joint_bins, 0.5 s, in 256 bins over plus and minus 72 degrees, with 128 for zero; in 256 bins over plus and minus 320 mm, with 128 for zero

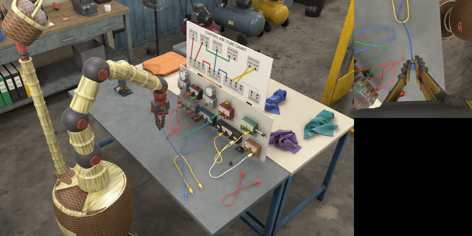R joints 7 -4 31 103 7 48 -76, 507 -36 193, 4 8 -100, -90 43 0, 11. Torso joints 169. Base. Camera -584 -1046 1394, 61 50 -61, 62 -78 -2

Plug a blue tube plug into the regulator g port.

131 152 118 98 121 138 201 1 128 128 128 128
